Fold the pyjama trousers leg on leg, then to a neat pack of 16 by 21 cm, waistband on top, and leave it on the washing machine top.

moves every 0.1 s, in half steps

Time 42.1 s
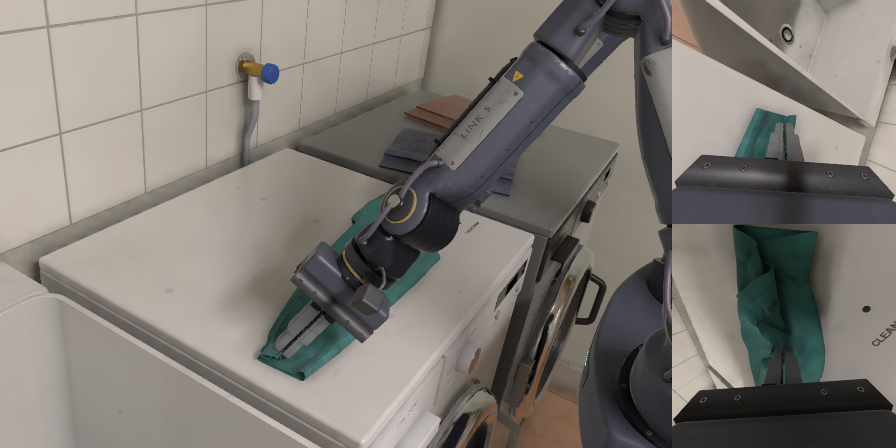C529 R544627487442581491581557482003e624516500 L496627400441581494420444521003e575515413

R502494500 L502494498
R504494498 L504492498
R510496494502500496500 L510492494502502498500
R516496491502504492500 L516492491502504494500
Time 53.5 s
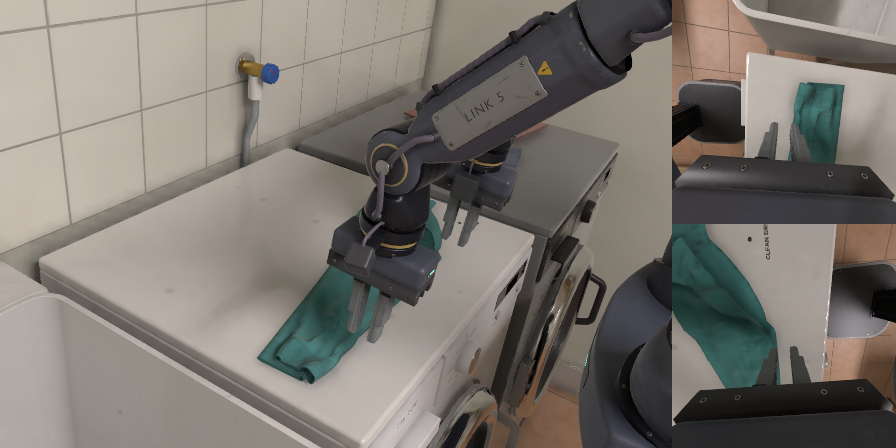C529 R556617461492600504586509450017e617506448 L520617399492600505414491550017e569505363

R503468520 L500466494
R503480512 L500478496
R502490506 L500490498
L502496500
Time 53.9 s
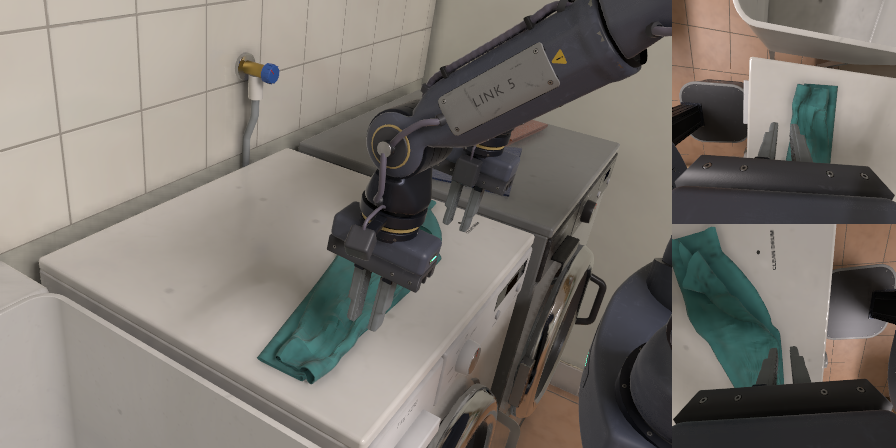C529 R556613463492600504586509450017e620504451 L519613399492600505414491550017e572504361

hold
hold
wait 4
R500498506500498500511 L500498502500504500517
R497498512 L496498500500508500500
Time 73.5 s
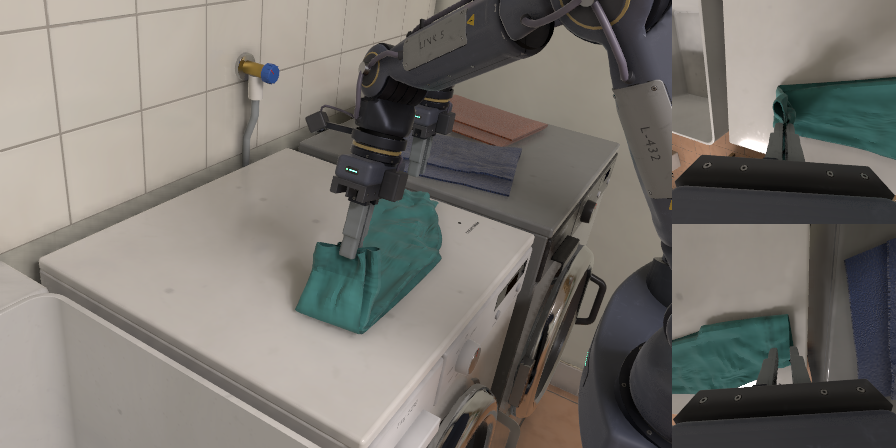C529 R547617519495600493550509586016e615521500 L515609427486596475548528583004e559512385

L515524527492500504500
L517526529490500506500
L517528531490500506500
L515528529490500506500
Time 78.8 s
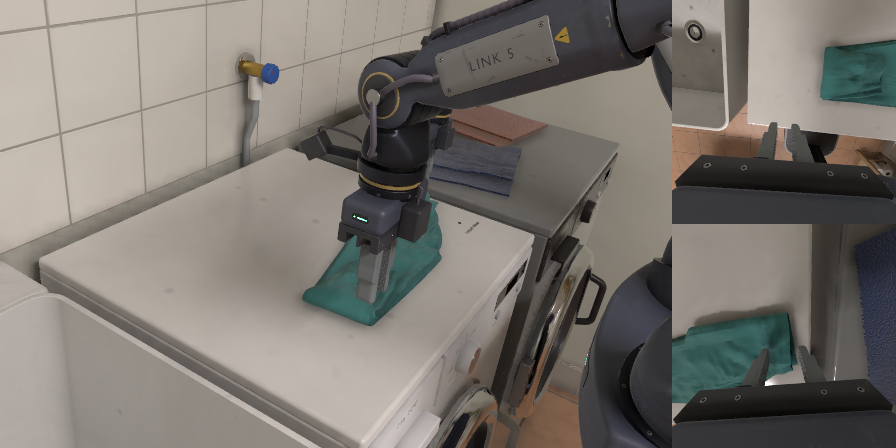C529 R548624517495600492552509585041e615524504 L520602395499600500551501586019e573504353

R504512498500502500500 L483498433
R504512498 L485500443
R502510496 L486500449
R502508498 L488500454
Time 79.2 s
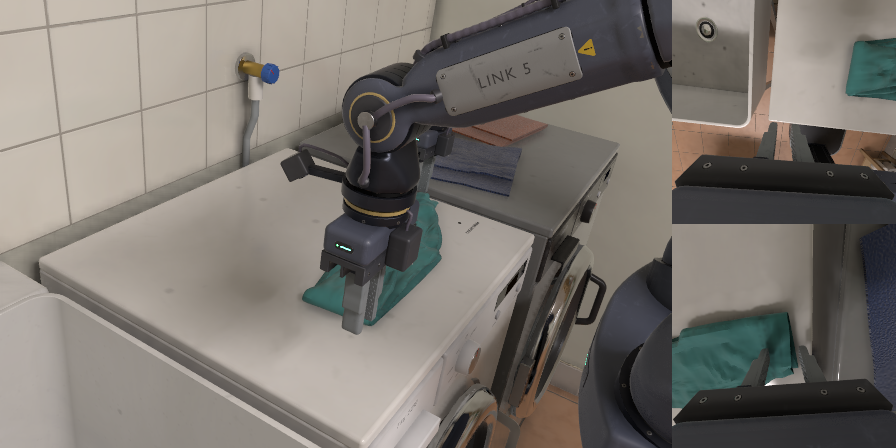C529 R549627517496600492552509585041e615525505 L516602382499600500551500586019e576504349

R504506498 L490500460
R504506500 L493500468500500498500
L495500476
R502500500 L497500486
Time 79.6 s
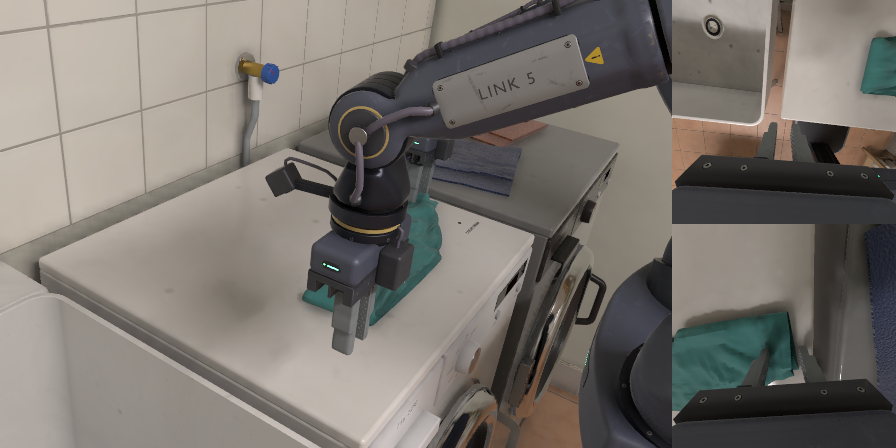C529 R549629517496600492552509585041e614526505 L514602375500600500551500586019e576504349

hold
hold
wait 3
L502498502
hold
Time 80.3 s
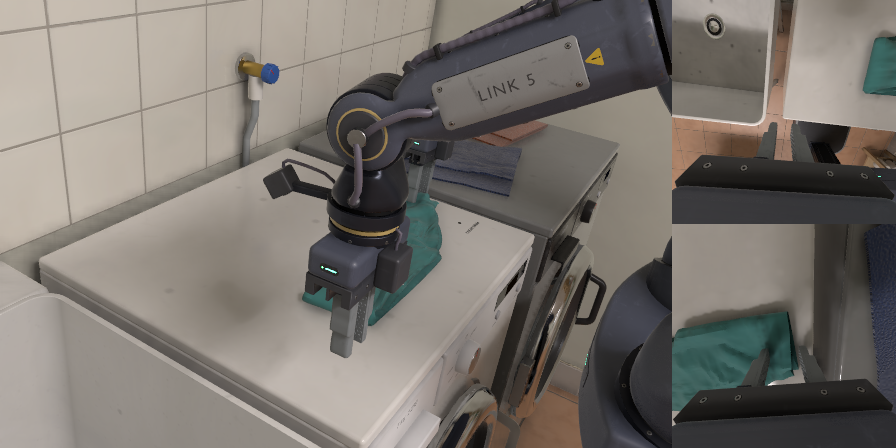C529 R549629517495600492552509585041e614526505 L513602374500600500551500586019e576504349

hold
hold
R502502500
R502508498
R502510498
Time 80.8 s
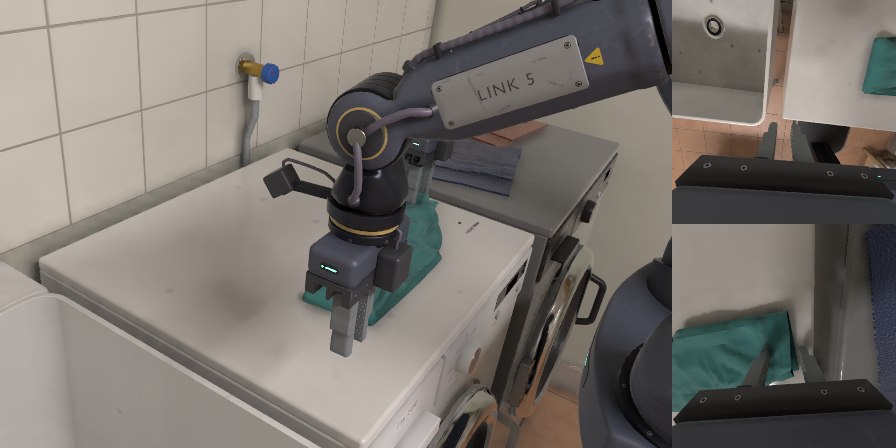C529 R549629516495600492552509585041e614526505 L513602375500600500551500586019e576504349

R502508500
R502506500
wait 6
R502504498
hold
hold
hold
hold
R500504496500500500492
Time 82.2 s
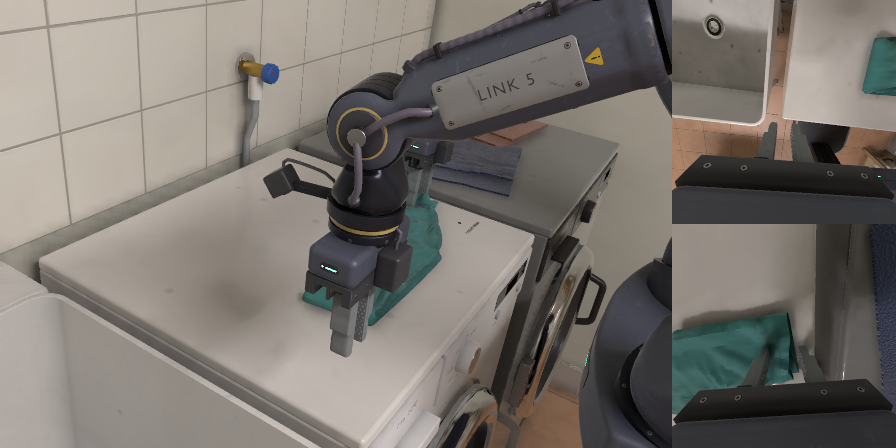C529 R549630516495600492552509585041e614526505 L513602375500600500551500586019e576504349

R493504488
R491504482
R491502482500500498492
R495502486500500498492
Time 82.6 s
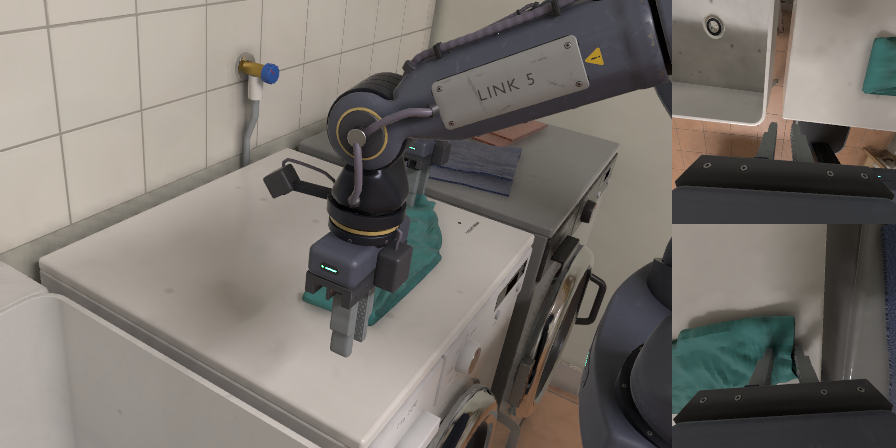C529 R547630514495600492553509585029e612527505 L513602375500600500551500586019e576504349

R500504492502500500492
R502504498502500500492
R504504500500500500492
R504504500500500500492
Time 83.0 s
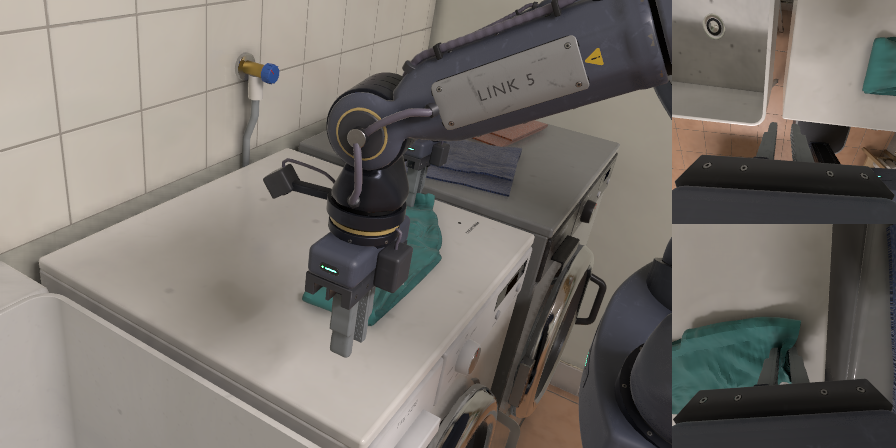C529 R546630513495600492553509585014e612526504 L513602374500600500551500586019e576504349

R504504500500500500494
R502504500500500498496
R504506502500500498497
hold
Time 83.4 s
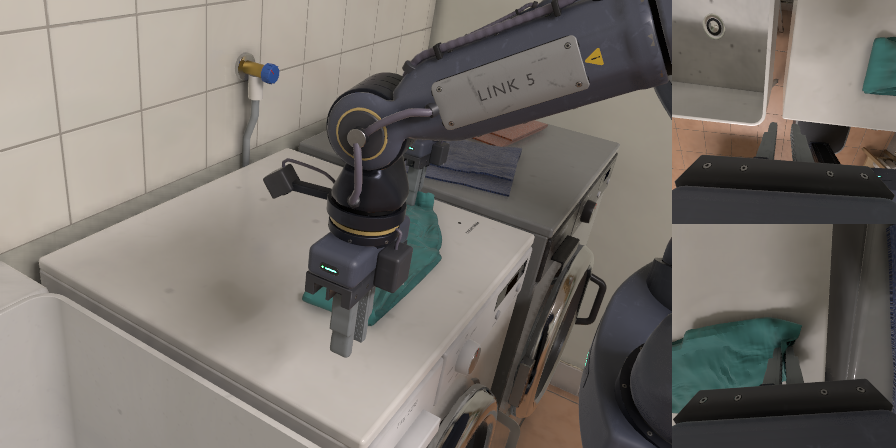C529 R546630513495600492553509584005e612526504 L513602374500600500551500586019e576504349

hold
R504506500500500500497
hold
hold
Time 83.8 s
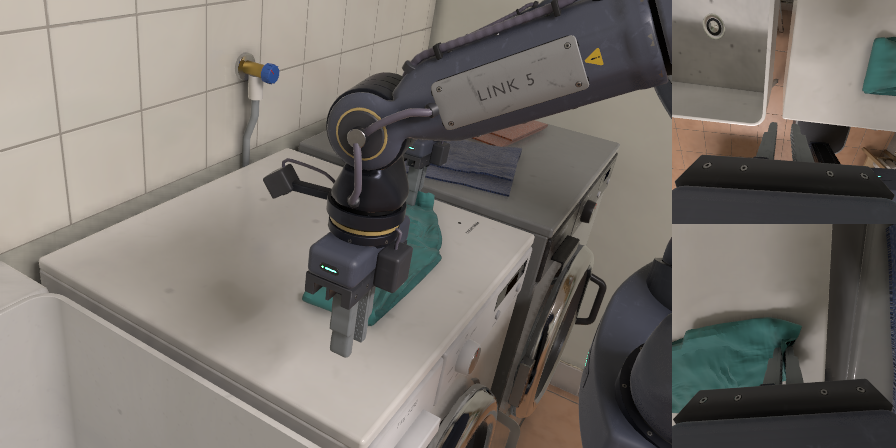C529 R546630513495600492553509584005e612526504 L513602374500600500551500586019e576504349

R502498498
R502496498502500498500
R500490494
R498482490504500500500
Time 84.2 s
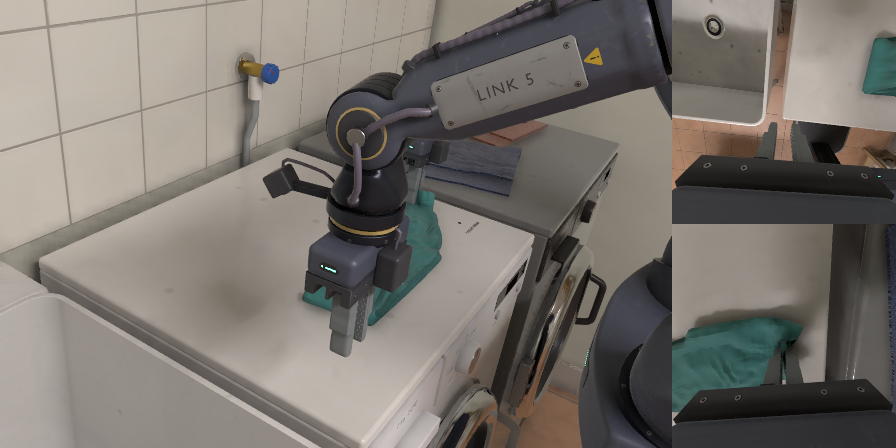C529 R546628512496600493553508585004e612526503 L513602375500600500551500586019e576504349

R495472486504500500500
R493468484504500498500
R491464482
R489460476504498498500
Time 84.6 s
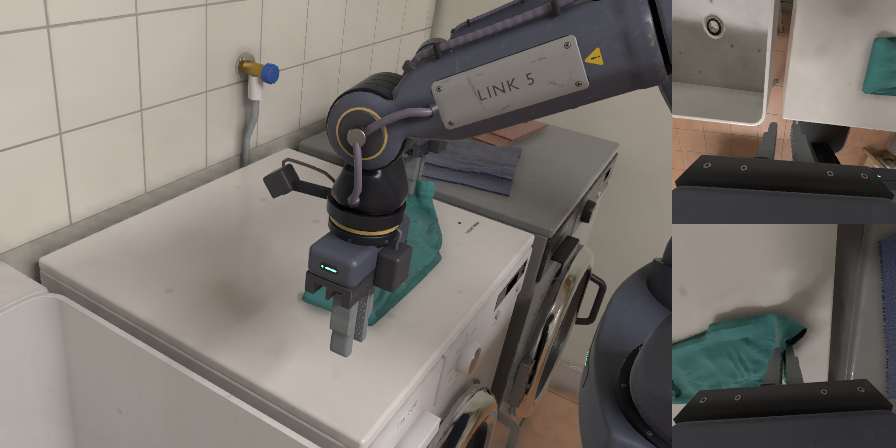C529 R544621508497600496553505585004e612523500 L513602375500600500551500586019e576504349

R487458471504498498500
R485454467504500498500
R484452465506500498500
R482450463506498498500
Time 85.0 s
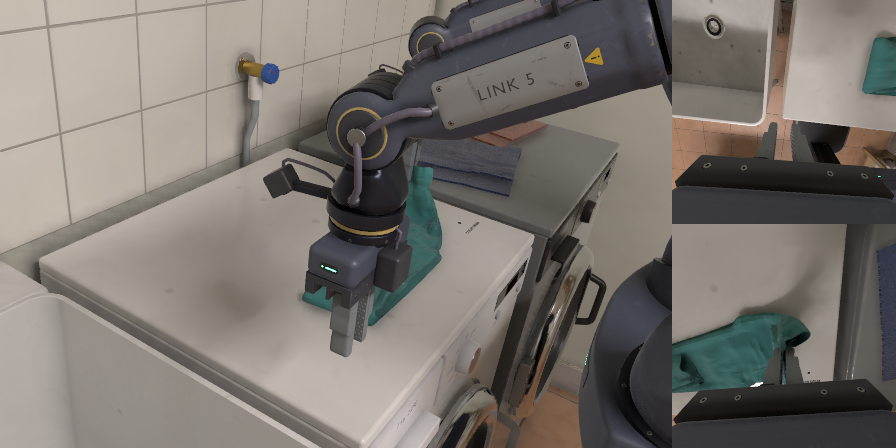C529 R540611501499600500552500585004e612519494 L513602375500600500551500586019e576504349

R480452459506498500500
R480452457504500500500
R480454457504500498500
R480456455506500498500
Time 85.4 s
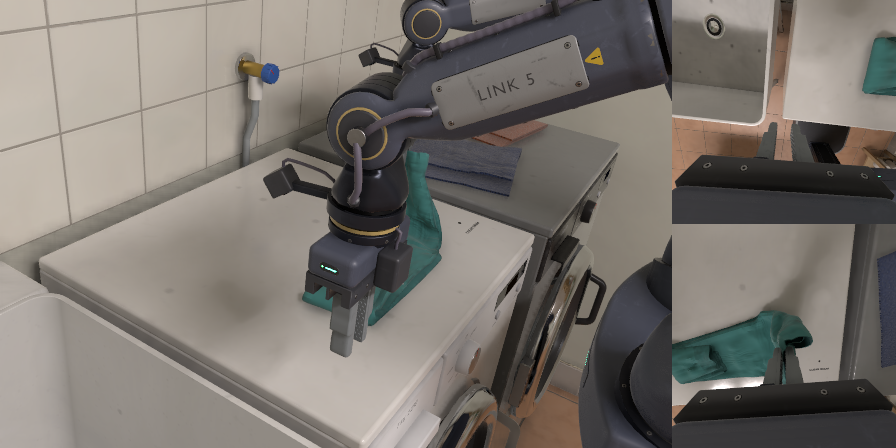C529 R535601491500600504552497586004e610517488 L513602375500600500551500586019e576504349

R480462457506498498500
R480464459504498498500
R482468461504500498500
R484474463506500498500
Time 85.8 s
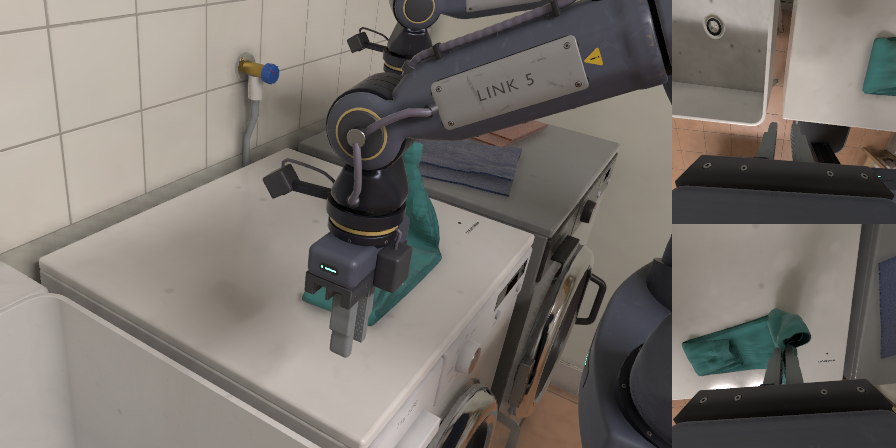C529 R531594482502600507551493586004e607517482 L513602374500600500551500586019e576504349

R487478467
R489482470504498500500
R491486476
R493490480502500498500
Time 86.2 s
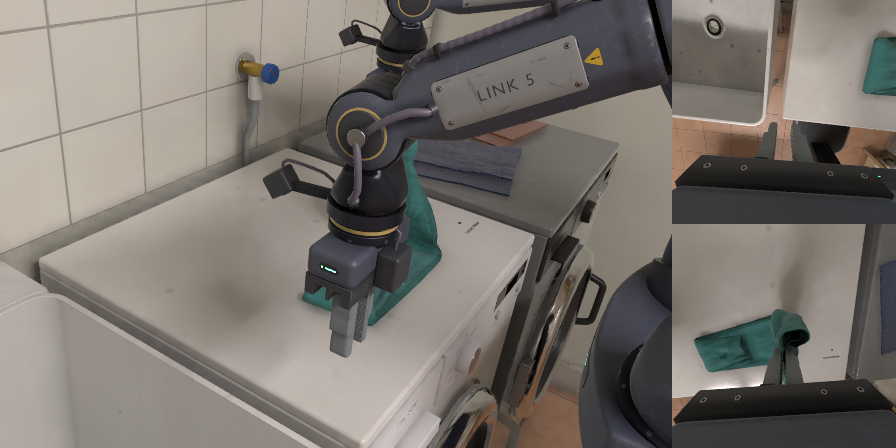C529 R528590476502599510550490586004e604518478 L513602374500600500551500586019e576504349

R493494486502500498500
R496496490
R500496494
hold
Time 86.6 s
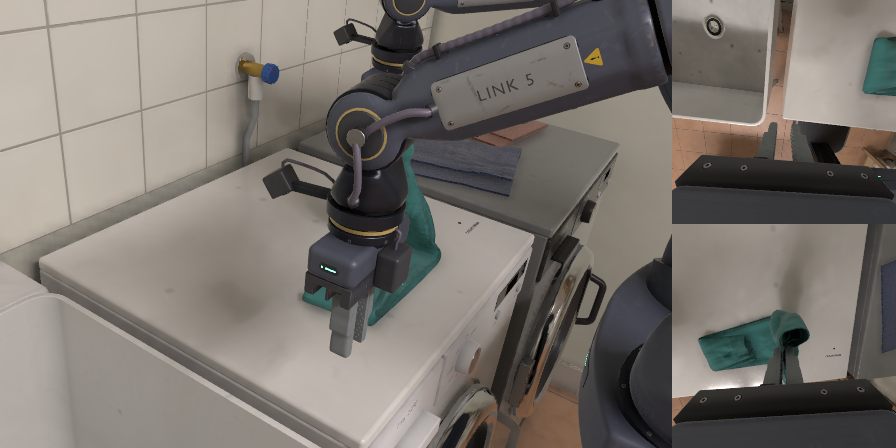C529 R526590474503599511550489586004e602519476 L513602374500600500551500586019e576504349

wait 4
R504498502
hold
hold
R504498502502500500500
hold
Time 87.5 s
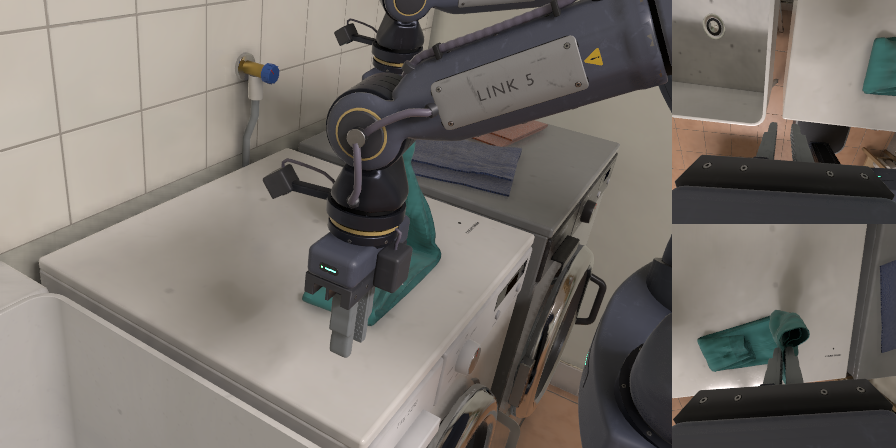C529 R527590474503599511550489586004e602518476 L513602374500600500551500586019e576504349

hold
hold
R500502496
R498506490
R495510486502500500500
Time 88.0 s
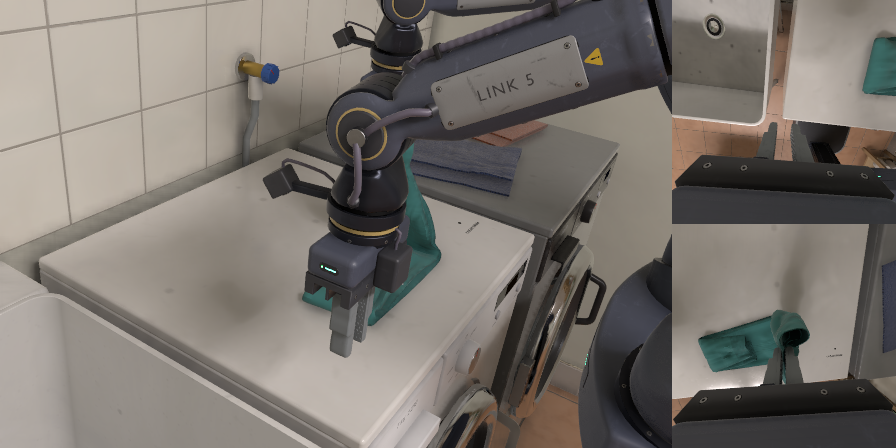C529 R526591473503599512550489586004e601519475 L513602374500600500551500586019e576504349

R495512482
R493514480504498500500
R491516476
R489520472504500500500
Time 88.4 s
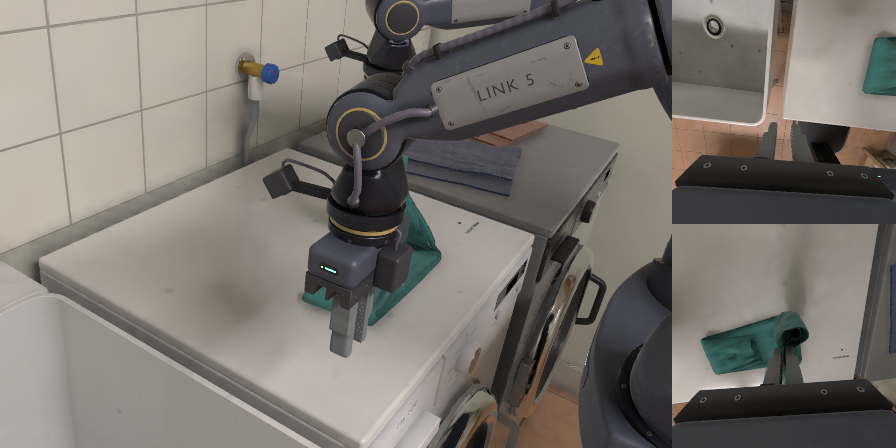C529 R524594468503599514549486586004e598521472 L513602374500600500551500586019e576504349

R487522473504500500500
R487526469504498498500e475518469
R487528467504498498500
R484530465504500500500
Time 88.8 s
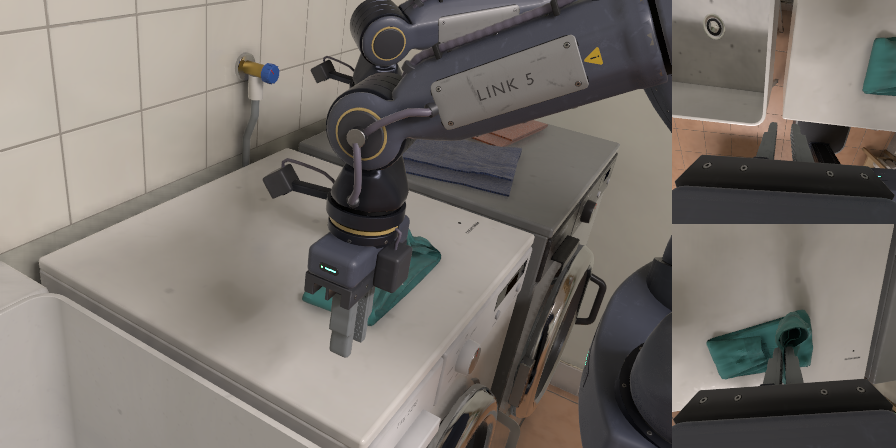C529 R520601461505598517549483586004e593524466 L513602374500600500551500586019e576504349

R484532465504500500500
R484530465506498500500
R484532463
R484532463504498500500
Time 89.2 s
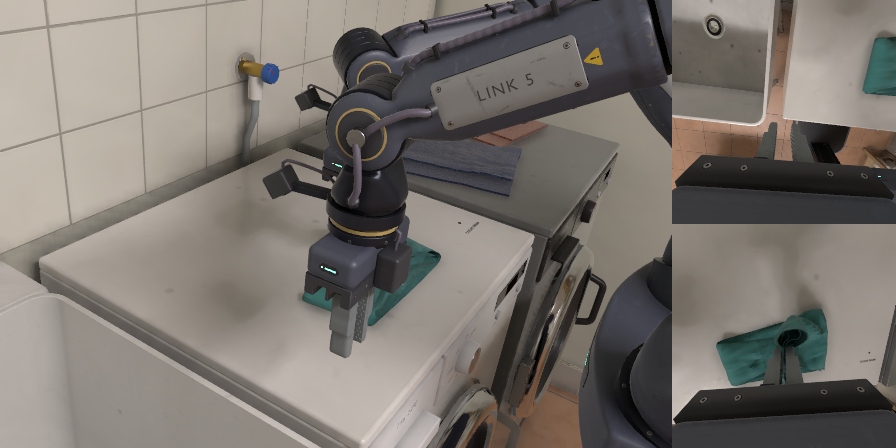C529 R516608453505598520548480585004e588530460 L513602374500600500551500586019e576504349

R484534463506498500500
R484534465
R487532469504500500500
R487532469504498498500
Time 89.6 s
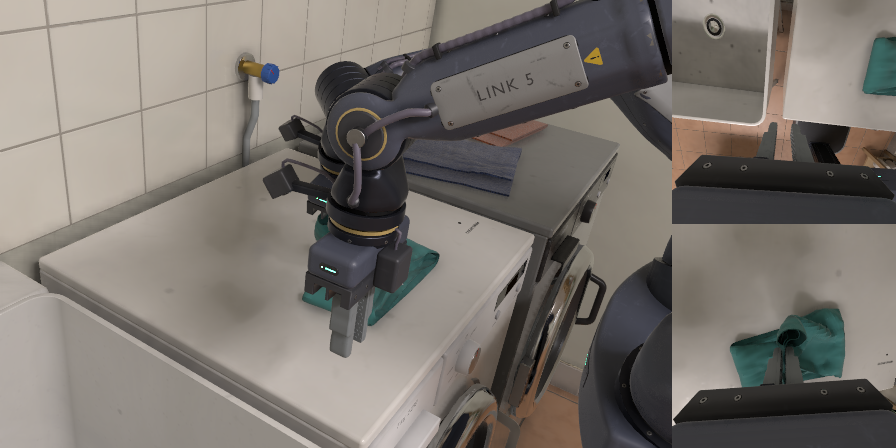C529 R512616445506597524547476585004e583538453 L513602374500600500551500586019e576504349

R489528472504498498500
R489526474504500500500
R491524476504500500500
R493522480
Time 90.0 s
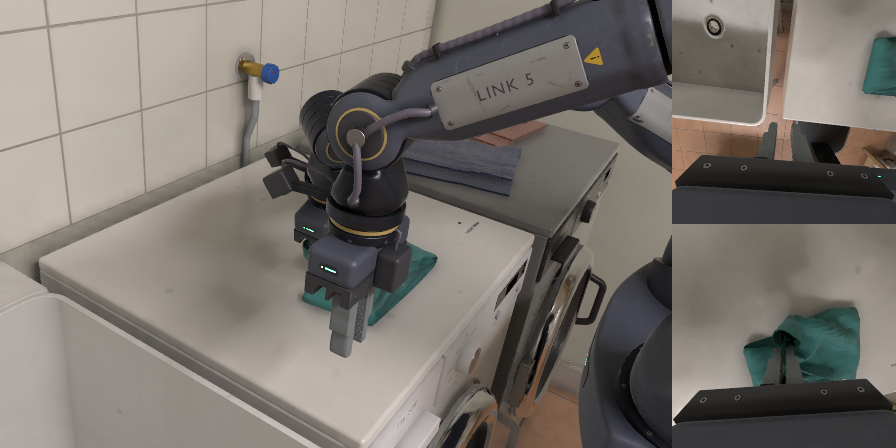C529 R509622439506596527546473585004e579546447 L513602374500600500551500586019e576504349

R493518484502498500500
R495514486
R498510490502500500500
R500504494
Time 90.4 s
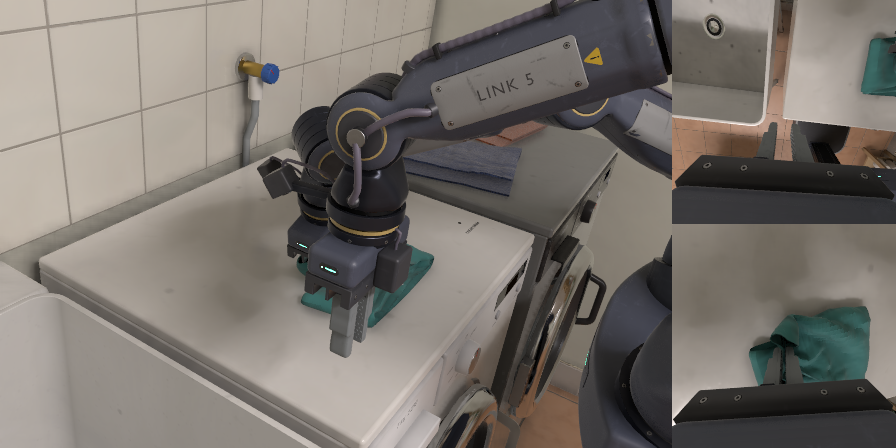C529 R508625437507596528546472585004e577551444 L513602374500600500551500586019e576504349

R502500498
hold
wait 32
R502498502500500500524
R502496502498500500500
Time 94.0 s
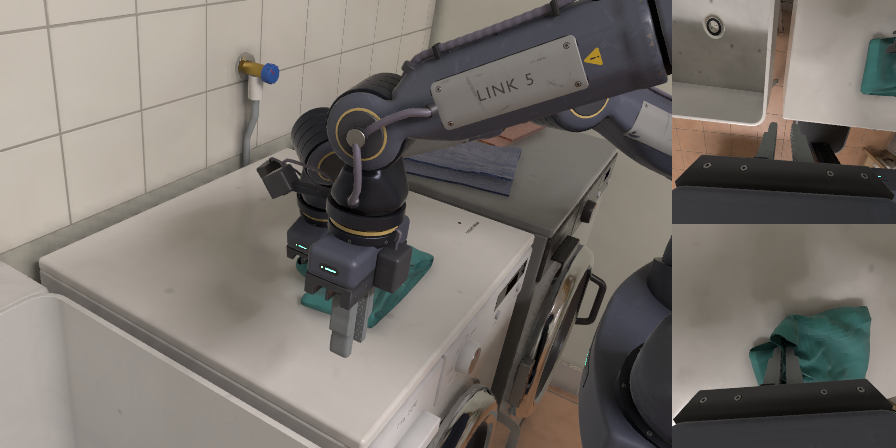C529 R507625436507596528546472585004e577552444 L513602374500600500551500586019e576504349

R502496500494498502500
R502496498490498506500
R500496496486498509500
R498500492484500507500
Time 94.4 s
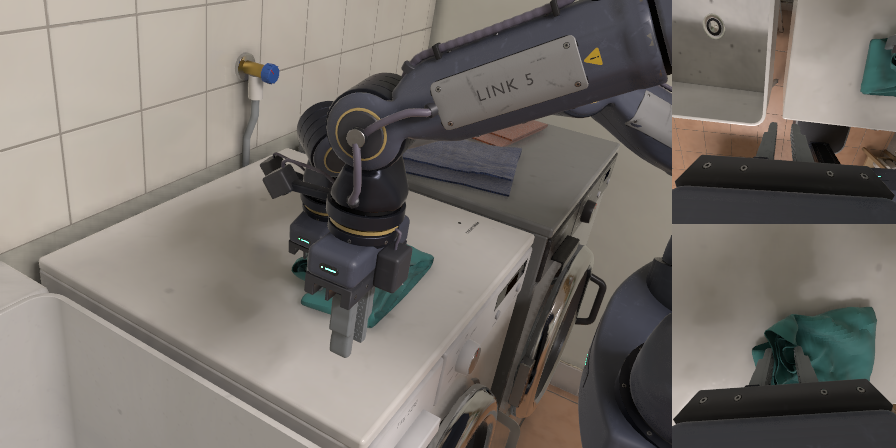C529 R507624436503598521545480587028e578548447 L513602374500600500551500586019e576504349

R495500486484500507500
R493500480484498509500
R491500478486498509500
R491500480490500506500
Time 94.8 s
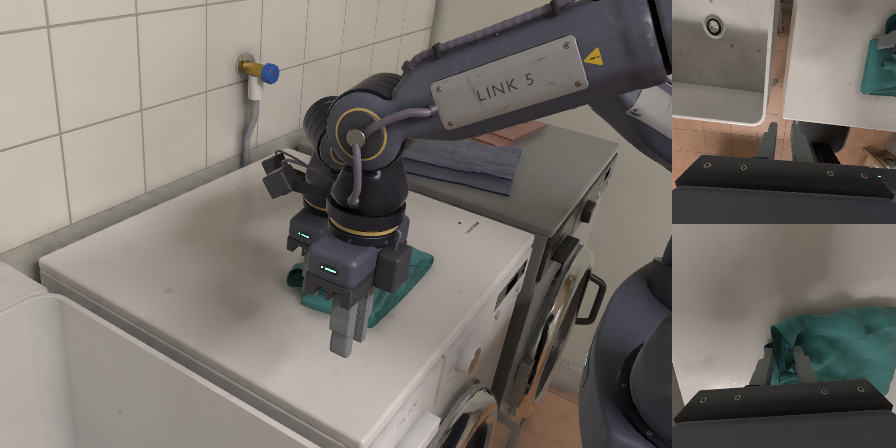C529 R505625432497599510546492589028e579546450 L513602374500600500551500586019e576504349

R491500480492500504500
R493498478492500502500
R493496480494500502500
R495490484496500502500
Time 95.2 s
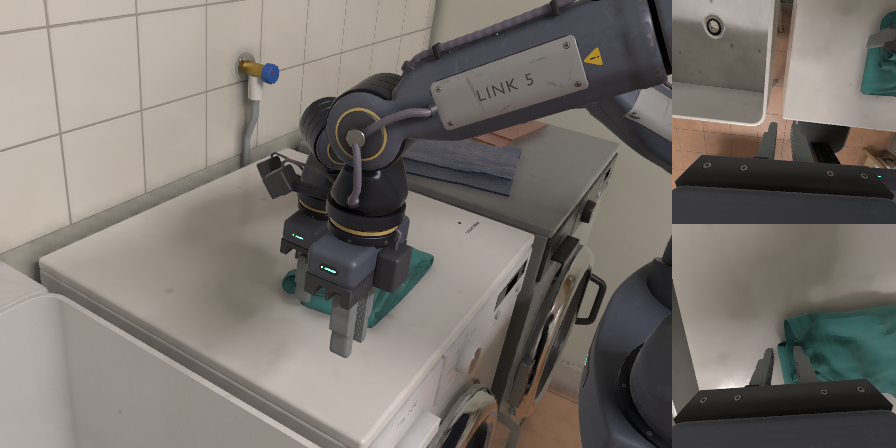C529 R503625427495600505546498589028e578547450 L513602374500600500551500586019e576504349

R497482488496498502500
R500480494
R502482500498502500500
R504480502
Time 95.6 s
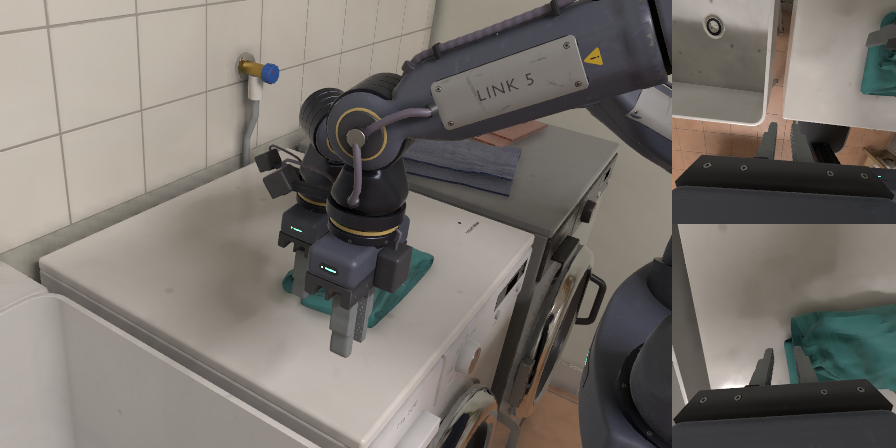C529 R502621426494600503546500589028e578547449 L513602374500600500551500586019e576504349

R506476502500502500500
R510472502500502500500
R512470505500504500500
R516466507
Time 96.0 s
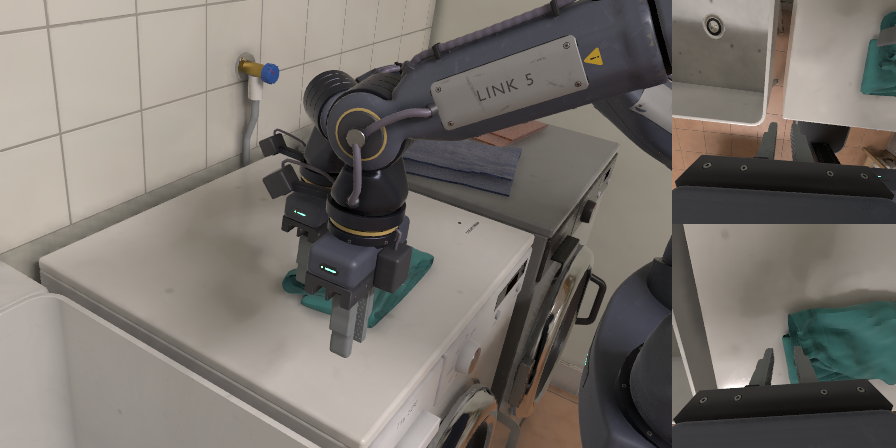C529 R503617426494600503547500588028e580543450 L513602374500600500551500586019e576504349

R520466509500504498500
R527466513498504498500
R531466519498504498500
R537466522500504498500
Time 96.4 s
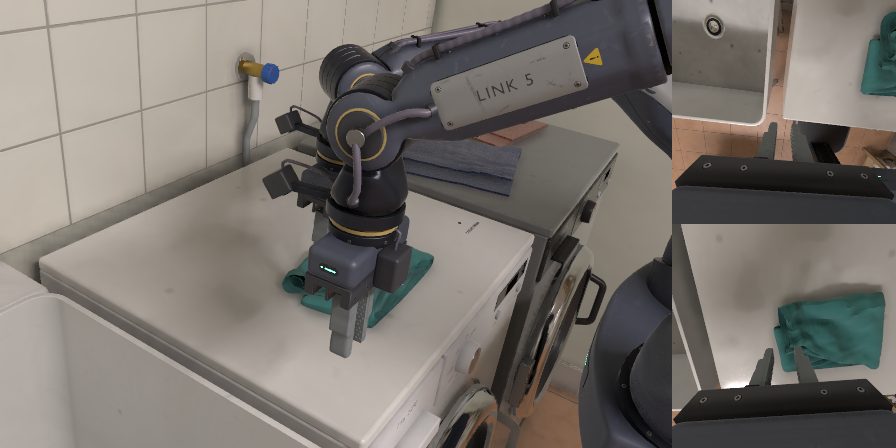C529 R507610428495600502550500587028e584536454 L513602374500600500551500586019e576504349

R543470526500506498500
R549472532
R554472538498506498500
R558476540498506498500
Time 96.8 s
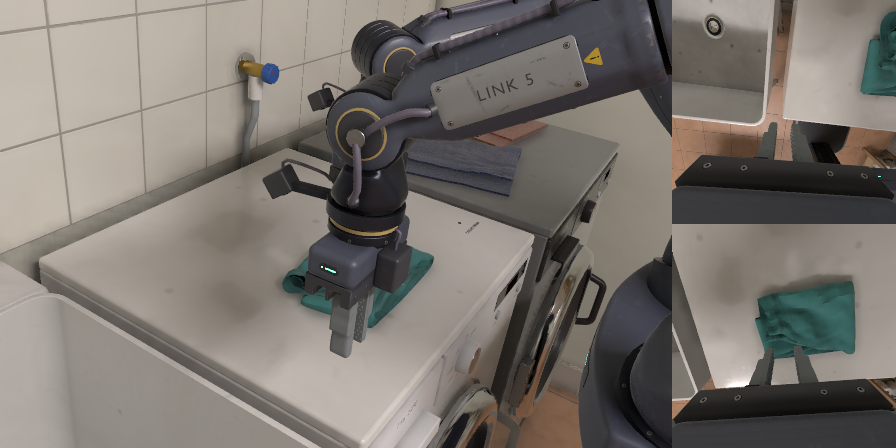C529 R518602436497600502554500584028e592525461 L513602374500600500551500586019e576504349

R562480543500504498500
R566482545500504498500
R568484549498506498500
R566488549e555464532
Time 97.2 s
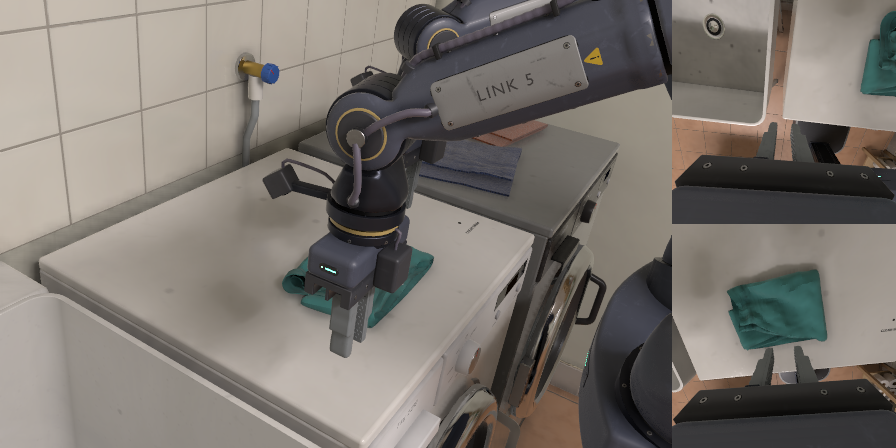C529 R532599445498600501557501582028e604515470 L513602374500600500551500586019e576504349

R566490549500504498500
R564494547500504498500
R560496549500504498500
R556496548500504498500
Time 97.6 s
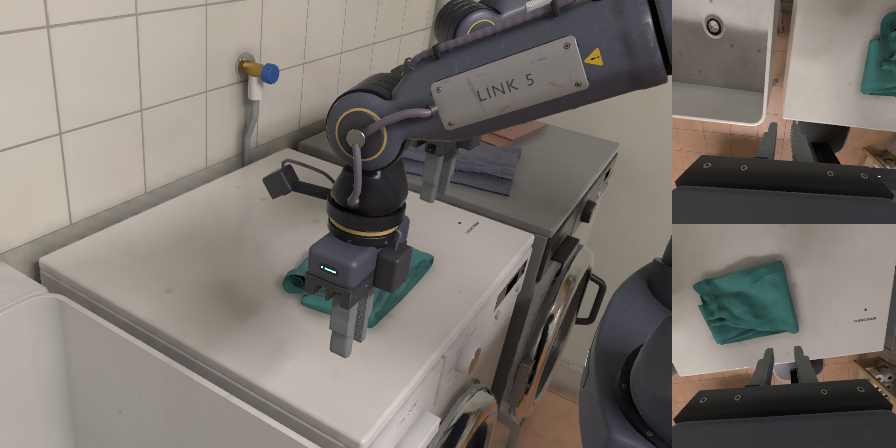C529 R546598456499600501559500581028e616509476 L513602374500600500551500586019e576504349

R552496542500504498500
R548498538
R539500532500502500500
R533500527
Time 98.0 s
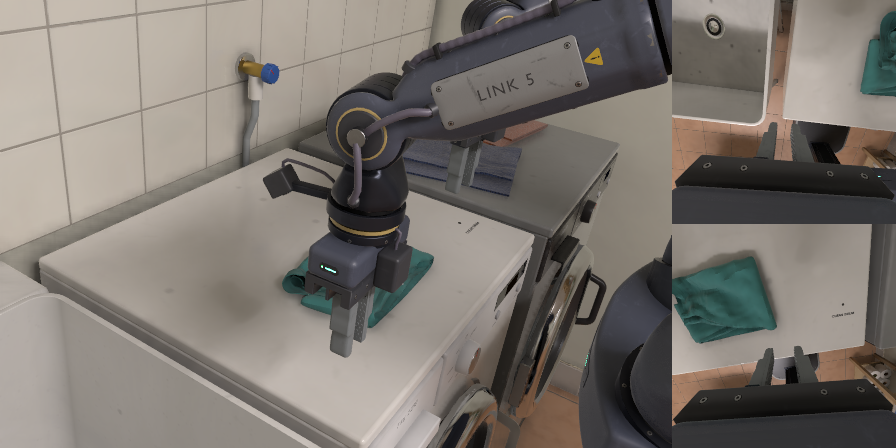C529 R555597465499600500561500579028e625506480 L513602374500600500551500586019e576504349

R525500519500502498500
R515500511
R506498504
hold
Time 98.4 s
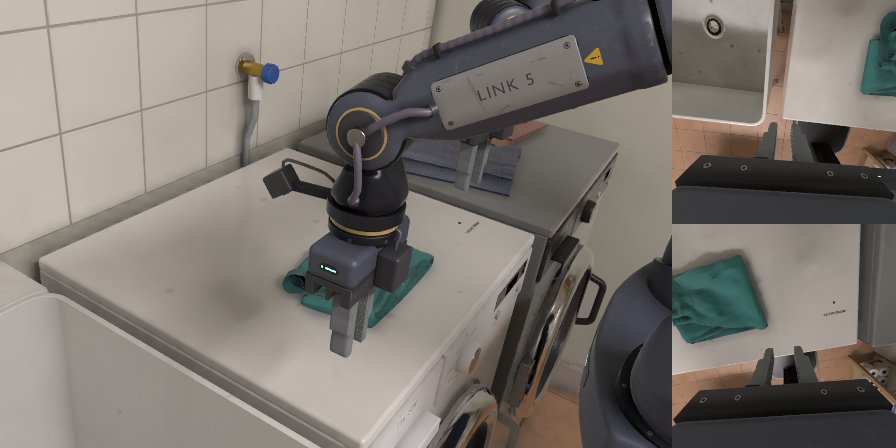C529 R559598467500600500562500579028e628505481 L513602374500600500551500586019e576504349

hold
R506494502500500500540 L506494498500500502540
R512488503500500500540 L510488496500500502540
R520482505500500500540 L514482493500500500540
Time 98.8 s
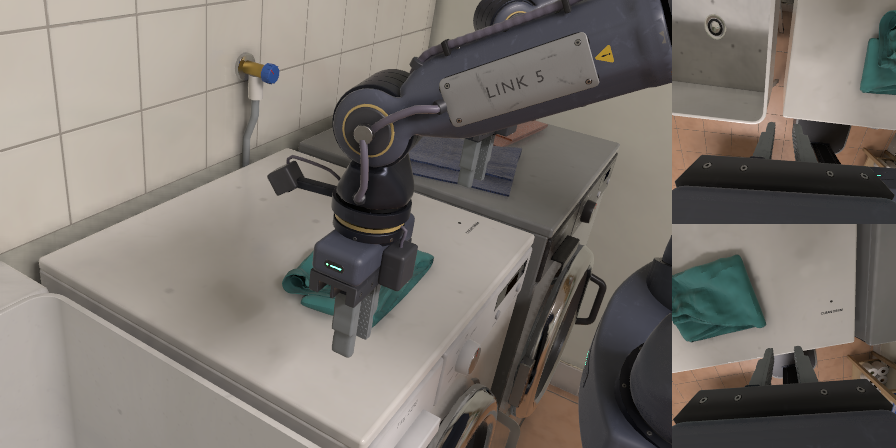C529 R560596468500600500562500579034e629505482 L514601374500600500551500586032e578504348

R524480507500500500540 L516478493500500500540
R526476509500500502540 L518476493500500500540
R528474511500500500540 L520474491500500500540
R530476511500500500540 L518474491500500500540
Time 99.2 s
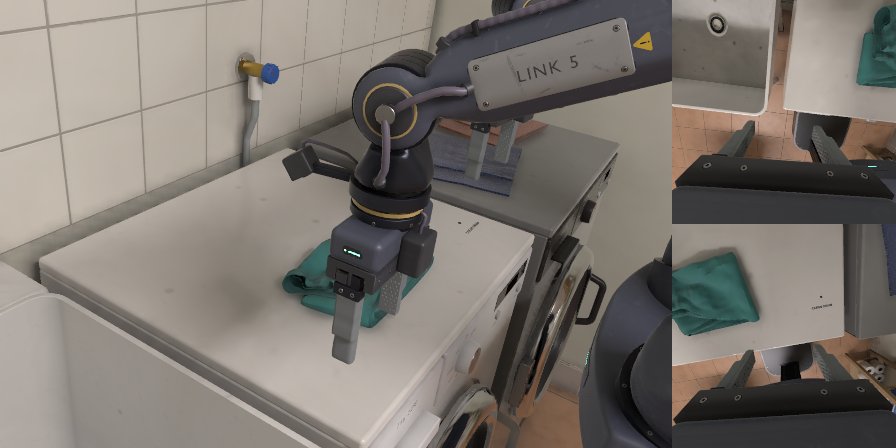C529 R566591470500600500562500579092e636503482 L518596372500600500550500586089e583503346

R526478509 L516478493500500500528
R520482507 L514482493
R514488505 L510486496
R508494502 L506492498
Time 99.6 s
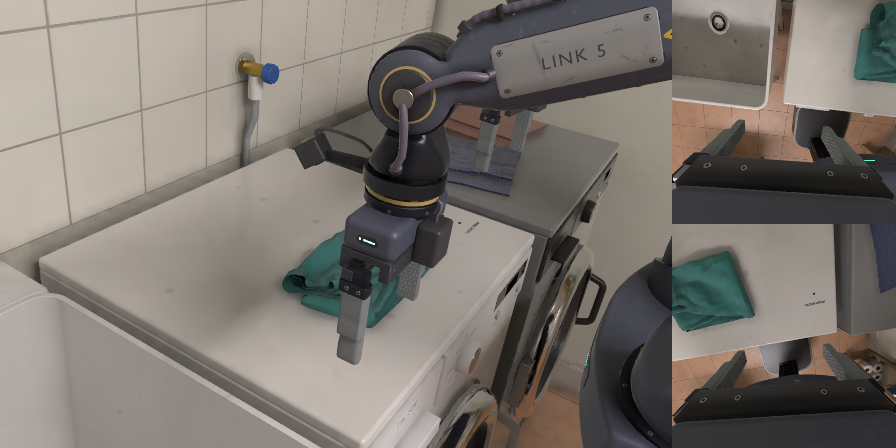C529 R569588471499600500562500579110e642502483 L520593371500600500551500586110e587502345

hold
hold
hold
hold
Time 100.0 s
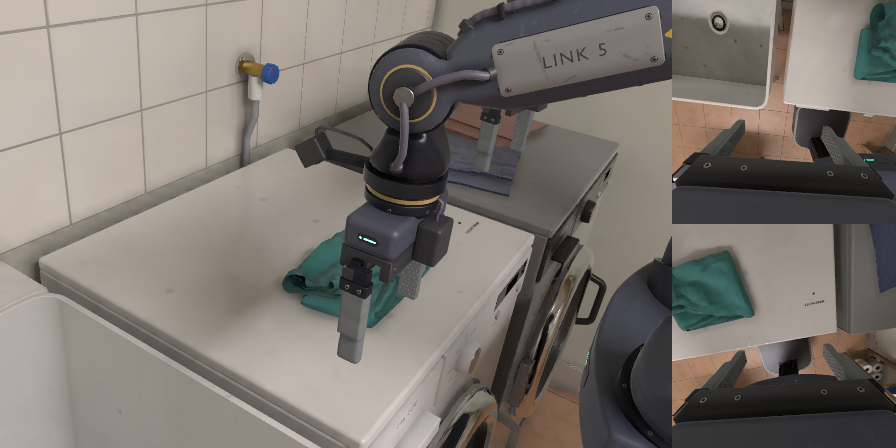C529 R569588471500600500562500579110e642502483 L520592371500600500550500586110e587502345

hold
hold
hold
hold
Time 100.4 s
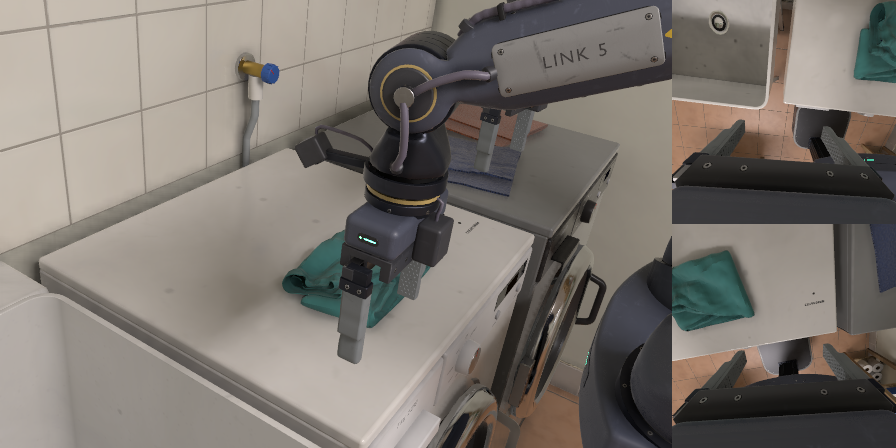C529 R569588471500600500562500579110e642502483 L520592371500600500550500586110e587502345

done
